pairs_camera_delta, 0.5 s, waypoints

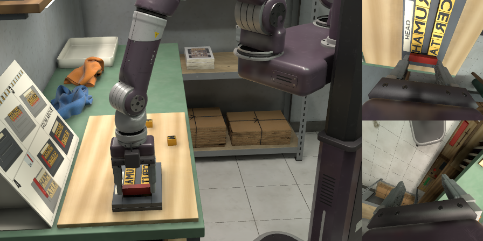R 242 -272 1624, 2 90 44, -73 32 -61, 94. L -104 154 1081, 3 90 44, 100 -5 3, 66. Base. Camera 675, -2 -90 -44

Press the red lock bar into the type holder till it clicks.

R: position x=+0 y=+0 z=+0 rotation rx=-0.1 ry=+0.0 rz=+0.0 | L: position x=+0 y=+11 z=+6 grip=-13 | base forward=+0 left=+0 turn_left=+0.0
